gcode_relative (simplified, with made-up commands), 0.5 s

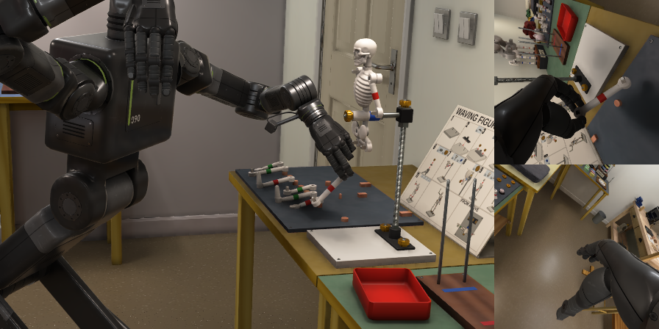R 406 -457 429, 0 0 -100, 50 -86 0, 96, tips 15 -12 123, 21 106 124, 4 106 125, -13 107 122, -28 104 102. L 472 285 123, 45 37 -82, -55 83 7, 13, tips 15 -33 124, 23 -60 125, 6 -61 125, -10 -43 56, -22 -42 51. Base. Camera 1024 -1501 617, -40 88 -25, 91 42 3

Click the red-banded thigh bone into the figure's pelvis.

T1 G91 G1 X0.5 Y-1.2 Z-0.6
T2 G91 G1 X34.9 Y-110.9 Z22.2 A8.2 B-22.9 C1.8 S0.0
